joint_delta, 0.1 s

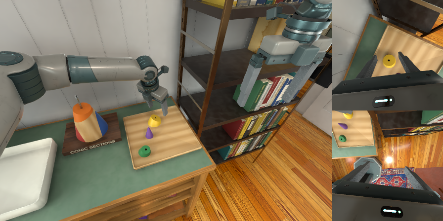R joints 121 63 -91 122 -64 105 -118, 466 -338 309, 0 -1 -100, 0 -100 1, 128. L joints 97 11 -104 83 86 -65 30, 723 -52 79, 24 -15 -96, -69 -72 -6, 79. Torso joints 624. Base. Camera 165 -14 577, 73 -10 -67, -14 -99 0

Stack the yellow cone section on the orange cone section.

L495502497504494504503496 B500500500
